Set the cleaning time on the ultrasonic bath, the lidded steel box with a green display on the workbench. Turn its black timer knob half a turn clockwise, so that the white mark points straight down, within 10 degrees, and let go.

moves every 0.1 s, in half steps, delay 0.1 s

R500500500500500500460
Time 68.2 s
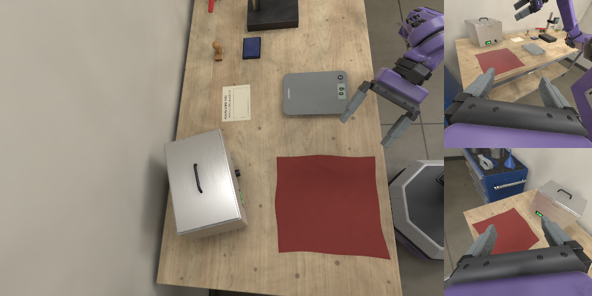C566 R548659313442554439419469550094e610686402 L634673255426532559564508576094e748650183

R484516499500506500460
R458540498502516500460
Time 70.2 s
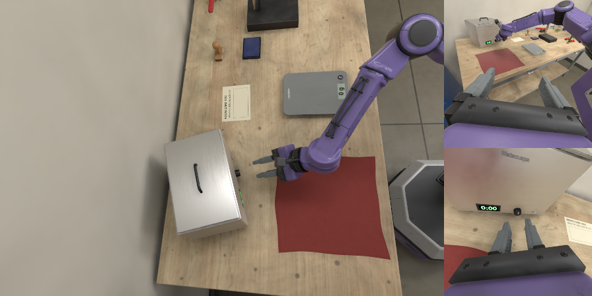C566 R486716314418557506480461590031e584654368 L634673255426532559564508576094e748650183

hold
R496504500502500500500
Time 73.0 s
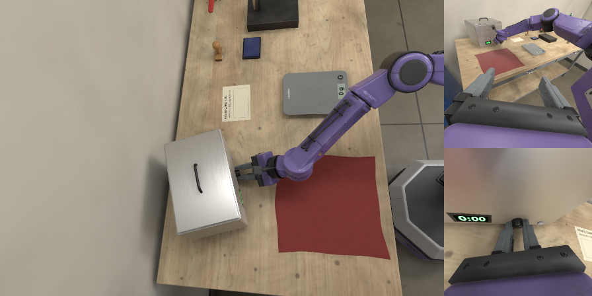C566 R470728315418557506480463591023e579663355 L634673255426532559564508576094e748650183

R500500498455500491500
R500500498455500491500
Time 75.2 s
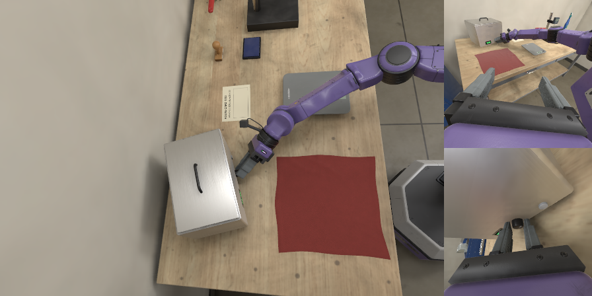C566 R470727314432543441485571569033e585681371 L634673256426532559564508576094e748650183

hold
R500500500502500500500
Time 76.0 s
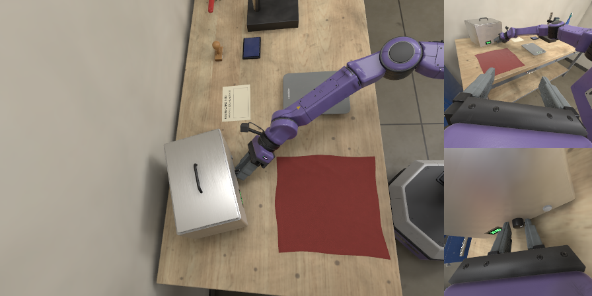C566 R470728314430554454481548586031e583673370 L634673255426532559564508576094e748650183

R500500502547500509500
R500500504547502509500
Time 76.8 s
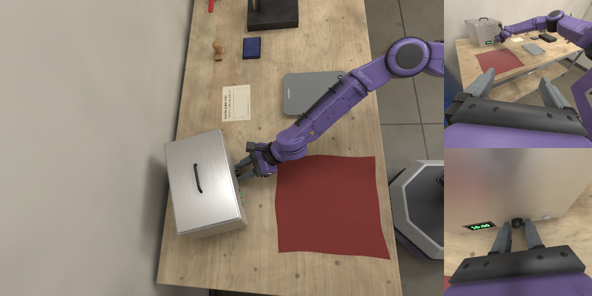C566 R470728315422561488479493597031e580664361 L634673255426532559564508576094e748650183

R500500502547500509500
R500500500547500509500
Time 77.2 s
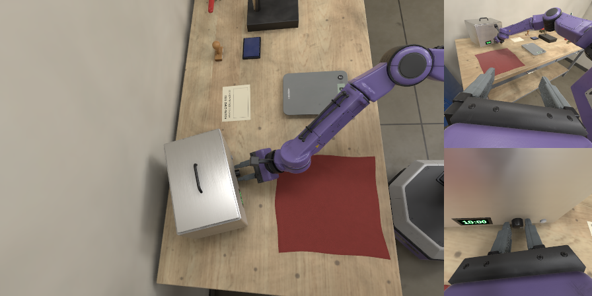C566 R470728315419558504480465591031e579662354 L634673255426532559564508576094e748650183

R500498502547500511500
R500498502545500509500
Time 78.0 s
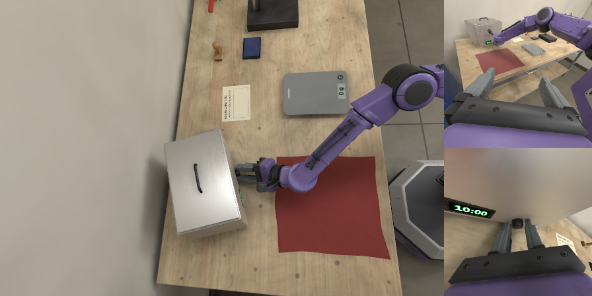C566 R470727315414544526485430569031e579663341 L634673255426532559564508576094e748650183

R502498500500500500500
hold
hold
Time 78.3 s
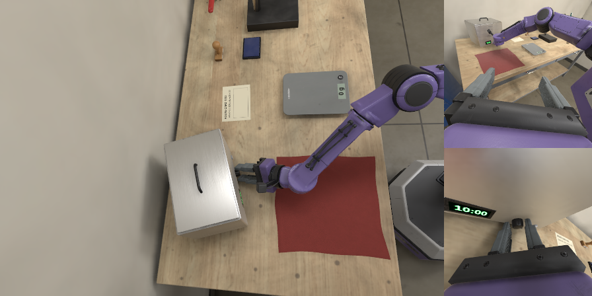C566 R470727315414544526485430569031e579663341 L634673255426532559564508576094e748650183

R500500500500500500483
hold
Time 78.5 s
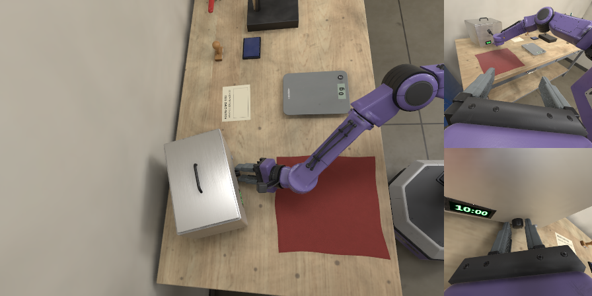C566 R470727315414544526485430569031e579662341 L634673255426532559564508576094e748650183

hold
hold
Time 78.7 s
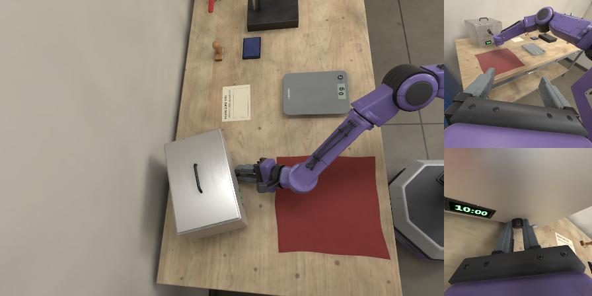C566 R470727315414544526485430569023e579663341 L634673255426532559564508576094e748650183

R500500500498500500500
R500502500484500497500
R500502500470500494500
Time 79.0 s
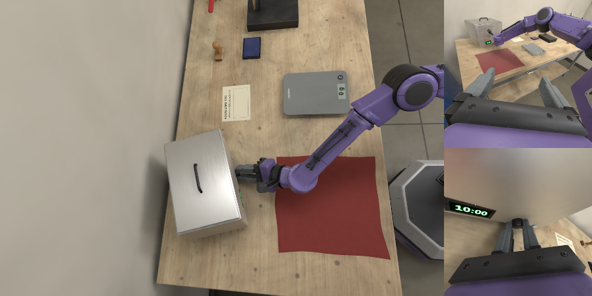C566 R470727315414545525485431571023e579662342 L634673255426532559564508576094e748650183

R500502500457500490500
R500502500455500491500
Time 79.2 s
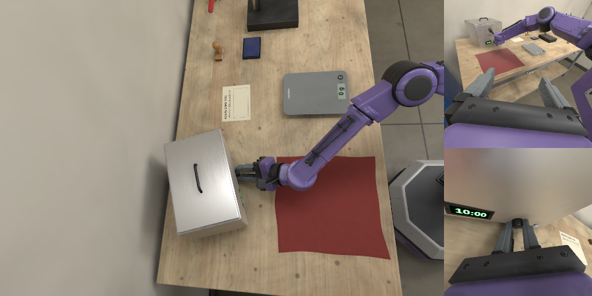C566 R470727315415550519483441579023e579662346 L634673255426532559564508576094e748650183

R500502498455500491500
R500502498455500491500
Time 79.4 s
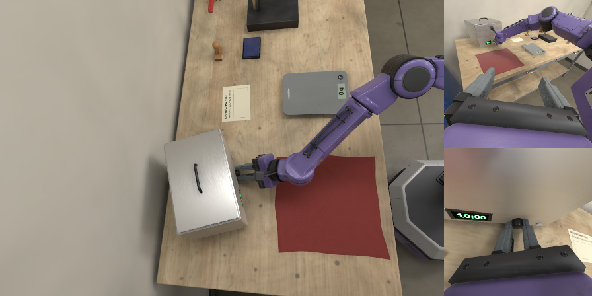C566 R470727315416553514482450585023e579661348 L634673255426532559564508576094e748650183

R500502498453500491500
R500502498453500491500
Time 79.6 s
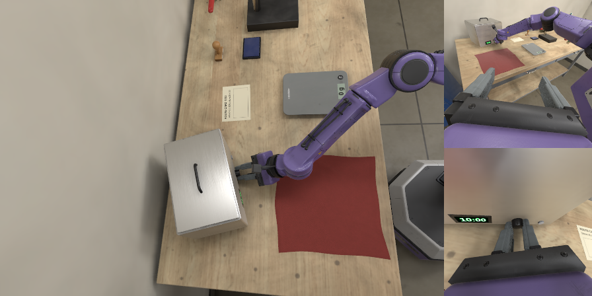C566 R470727315419558504481466592023e579662354 L634673255426532559564508576094e748650183

R500502498455500491500
R500502498455500491500
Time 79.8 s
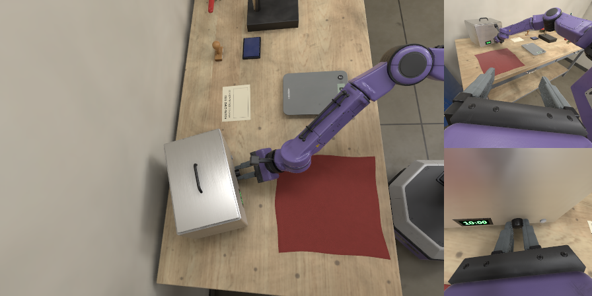C566 R470727315420560498480477595023e580662356 L634673256426532559564508576094e748650183

R500502498455500491500
R500502498455500491500
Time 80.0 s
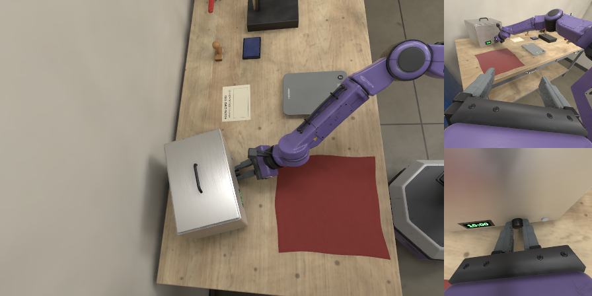C566 R470727315422561487479494598023e580664361 L634673256426532559564508576094e748650183

R500502498455500489500
R500502498455500489500
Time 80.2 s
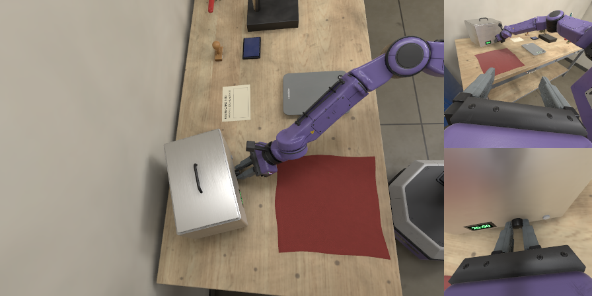C566 R470727315424561479479508597023e581665364 L634673256426532559564508576094e748650183

R500502498455500491500
R500502498455500491500
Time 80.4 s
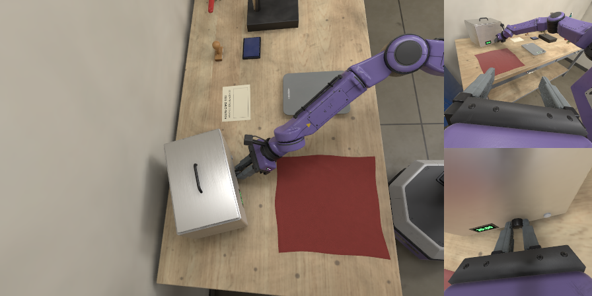C566 R470727315426561472479519596023e581666365 L634673256426532559564508576094e748650183

R500502496455500491500
R500502496455500489500
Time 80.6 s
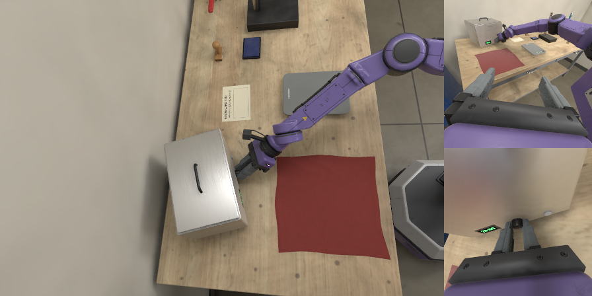C566 R470727315428557461480536591023e582669368 L634673256426532559564508576094e748650183

R500502496455500489500
R500500496455500489500
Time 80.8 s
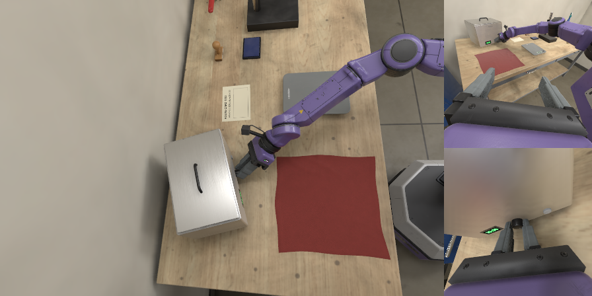C566 R470727314430554454481549585023e583673370 L634673256426532559564508576094e748650183

R500500496455500491500
R500500496457502490500
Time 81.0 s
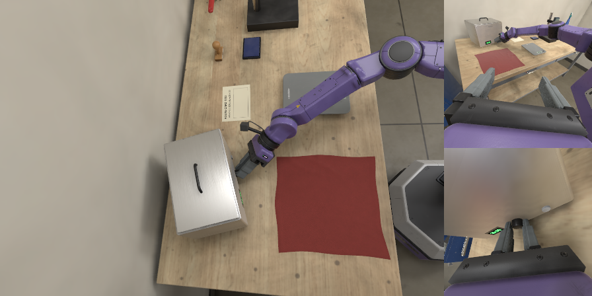C566 R470727314431549446483561577023e584677371 L634673256426532559564508576094e748650183

R500500496472502494500
hold
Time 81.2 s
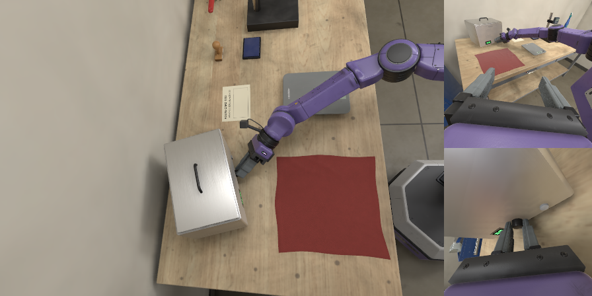C566 R470727314432544441484570570023e585681371 L634673256426532559564508576094e748650183

R500500496496500498500
hold
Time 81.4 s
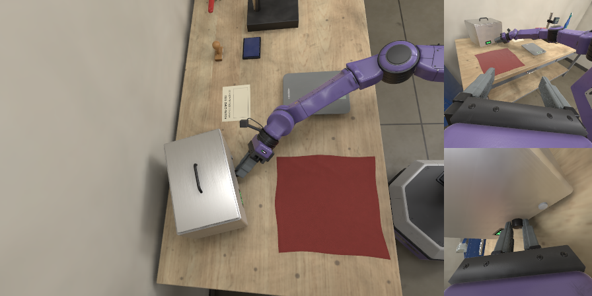C566 R470727314432543441485571569023e585681371 L634673256426532559564508576094e748650183

hold
hold
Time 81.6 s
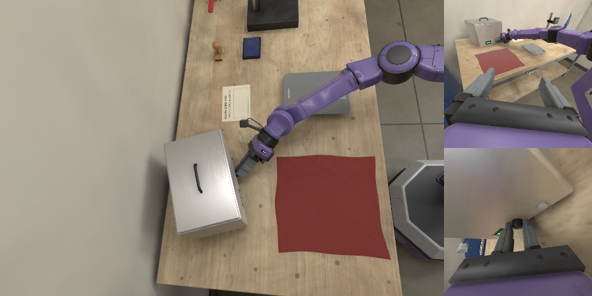C566 R470727314432543441485571569023e585681371 L634673256426532559564508576094e748650183

R500500496500500500510
hold
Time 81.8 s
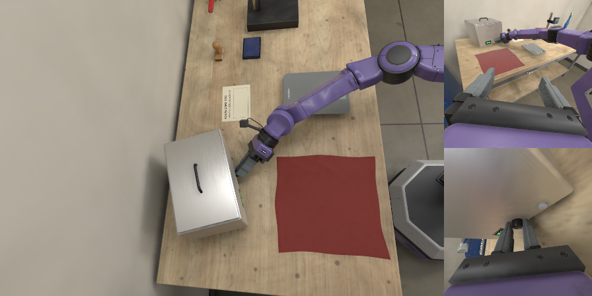C566 R470727314432543441485571569023e585681371 L634673256426532559564508576094e748650183

hold
hold
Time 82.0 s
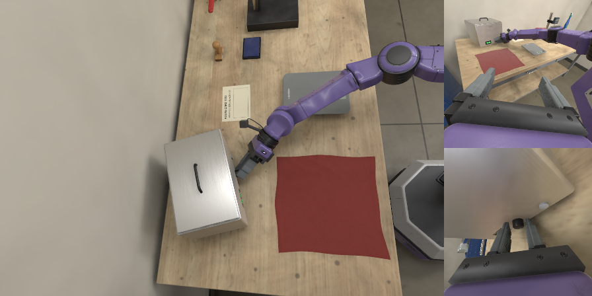C566 R470727314432543440485571569033e585681371 L634673255426532559564508576094e748650183

R502500502
R511494509
R521486519
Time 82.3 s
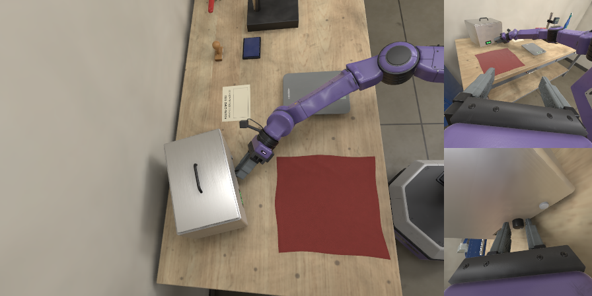C566 R470727314432543440485571569033e585681371 L634673255426532559564508576094e748650183

R540468536
R557452549
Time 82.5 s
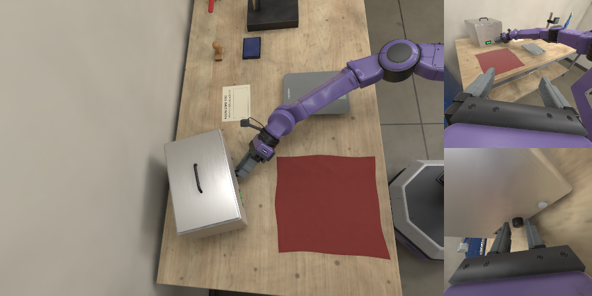C566 R471726315432543441485571569033e585680373 L634673255426532559564508576094e748650183

R572440562
R578434566
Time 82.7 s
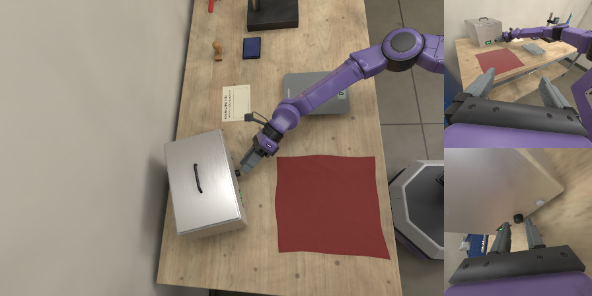C566 R475723319432543441485571569033e589677381 L634673255426532559565508576094e748650183

R574438562
R563446550
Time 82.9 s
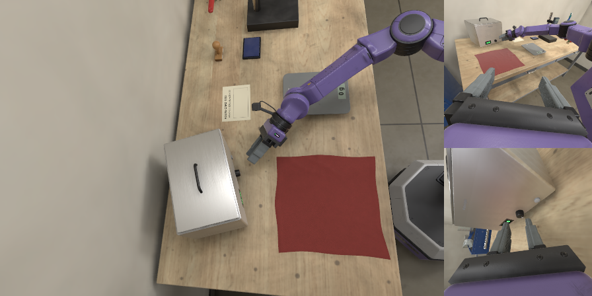C566 R484716326432543441485571569033e597670393 L634673256426532559565508576094e748650183

R540464532
hold
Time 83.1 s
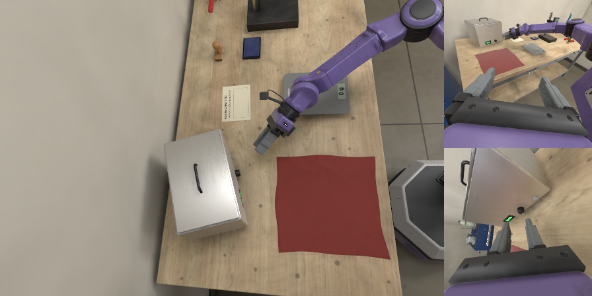C566 R488712330432543441485571569033e600669396 L634673256426532559565508576094e748650183

hold
R500500500
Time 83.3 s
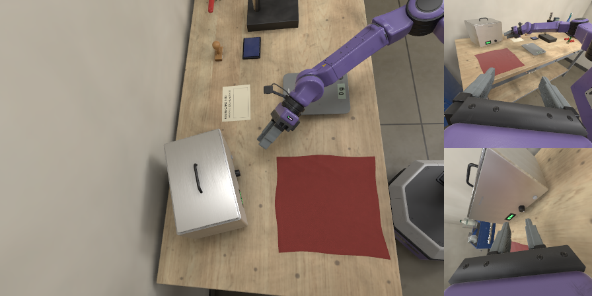C566 R490710332432543441485571569033e602668398 L634673256426532559564508576094e748650183

hold
hold
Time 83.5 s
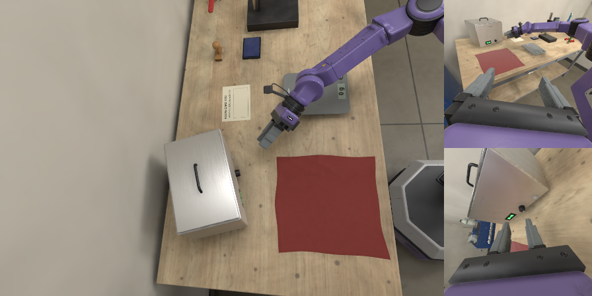C566 R490710332432543441485571569033e602668398 L634673255426532559564508576094e748650183

hold
hold
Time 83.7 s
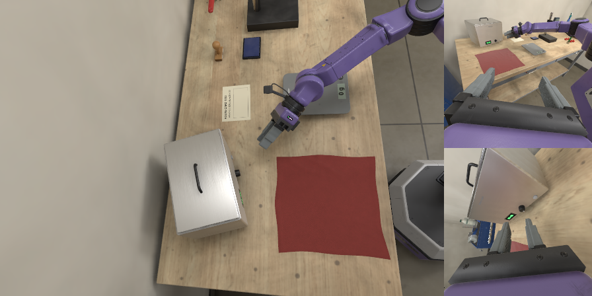C566 R490710332432543440485571569033e602668398 L634673255426532559564508576094e748650183

hold
hold
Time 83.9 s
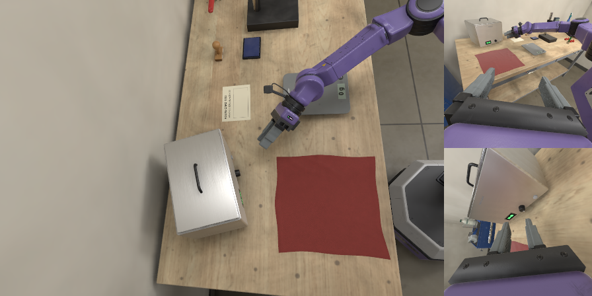C566 R490710332432543440485571569033e602668398 L634673255426532559564508576094e748650183

hold
hold
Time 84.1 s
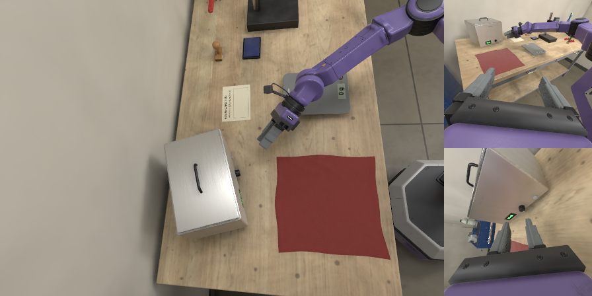C566 R490710332432543440485571569033e602668398 L634673255426532559564508576094e748650183

hold
hold
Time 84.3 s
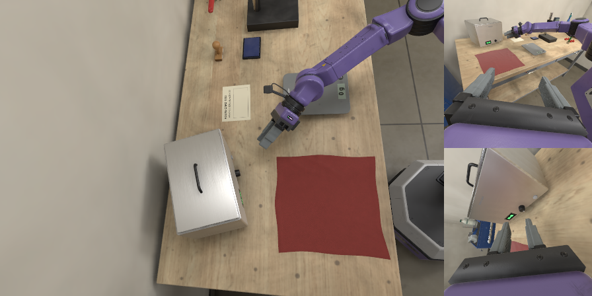C566 R490710332432543440485571569033e602668398 L634673255426532559564508576094e748650183

hold
hold
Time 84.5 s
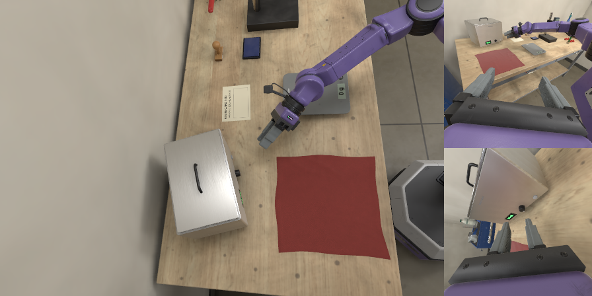C566 R490710332432543440485571569033e602668398 L634673255426532559564508576094e748650183

done
